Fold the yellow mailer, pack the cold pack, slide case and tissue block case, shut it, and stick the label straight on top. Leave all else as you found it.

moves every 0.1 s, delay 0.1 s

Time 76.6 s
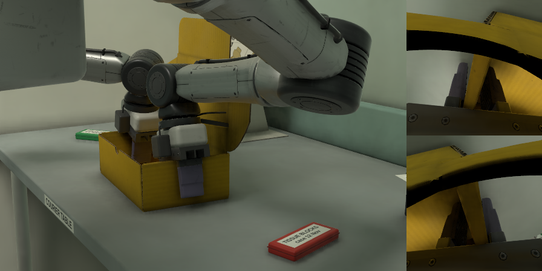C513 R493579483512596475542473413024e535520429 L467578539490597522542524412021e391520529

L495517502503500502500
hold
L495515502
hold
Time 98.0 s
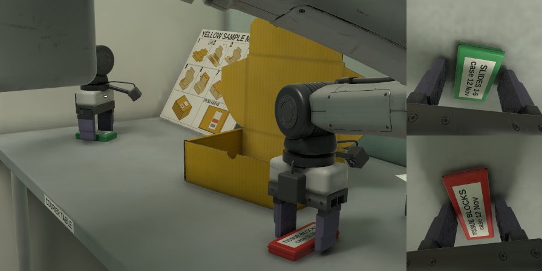C513 R535582443500600500572500431045e563518368 L435582603500600500465500406065e389508541

R500500500500500500490 L500500500500500500460
R500500500500500500490 L500500500500500500460
R500500500500500500490 L500500500500500500490
R500496500 L500494500500500500490
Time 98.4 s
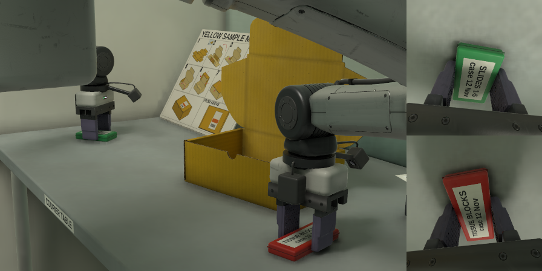C513 R535582443500600500572500431044e563518368 L435582603500600500465500407049e389508541

R500487500500499500500 L500483500500499500490
R500479500500494500500 L504472495500496500500
R500477500500487500500 L511466486499491500500
R501478500500483500500 L519470475499488500500
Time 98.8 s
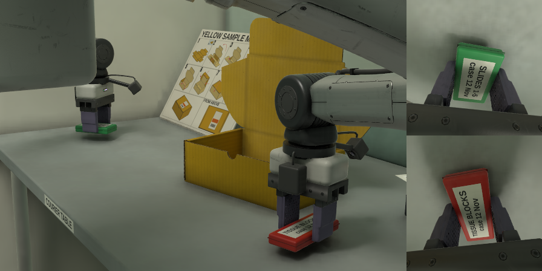C513 R535576443500600500577500436044e565514368 L436574601500600500469500405049e384502542

R501478500500481500500e507480503 L527479464500486500500
R501478500500481500500e506481503 L532487458500486500500
R501478501500481500500 L534490456499487500500
R502480502500481500500 L534490456499487500500
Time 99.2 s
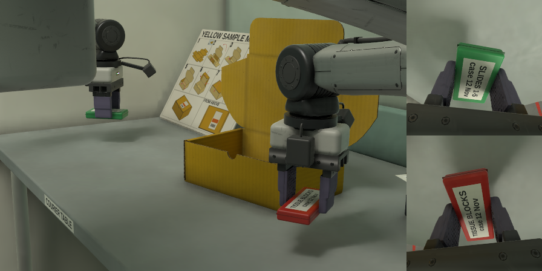C513 R535565443500600500593500463044e568506369 L449565583500600500490500400049e382500541

R504482503500481500500 L534490456499487500500
R507485504500482500500 L534491456499488500500
R510487506500482500500 L534491456500488500500e514506503
R511490507500481500500 L534491457500487500500
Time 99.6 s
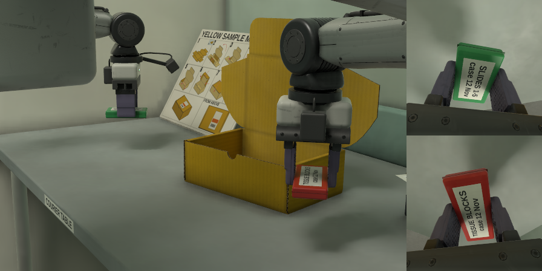C513 R537559444500600500599500486044e569501370 L462561567500600500507500400049e386502542

R512492508500481500500 L535491458499487499500
R513495509500481500500 L537492458499487499500
R515497510500481500500 L538493459500487500500
R517498511500481499500 L539495461500487500500
